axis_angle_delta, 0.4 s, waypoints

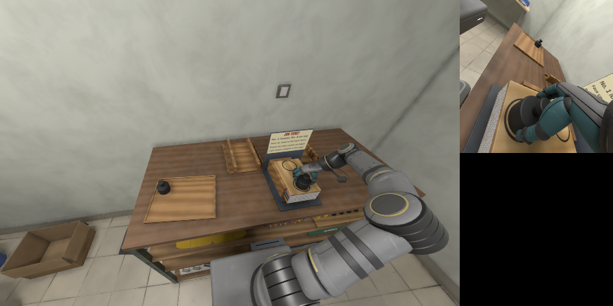R 394 -258 133, 0 0 -100, 50 87 0, 53, tips 14 2 104, 18 69 105, 4 68 105. Base. Camera 21 144 696, 73 -13 -67, -17 -99 0

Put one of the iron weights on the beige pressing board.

position: 0.0 0.0 -0.2; rotation: -0.39 0.92 -0.09 0.1; gripper: 6.1; thumb: 0.0 -0.4 0.0; index: 0.0 0.6 0.0; middle: 0.0 0.7 0.0
base: 0.0 0.0 0.0
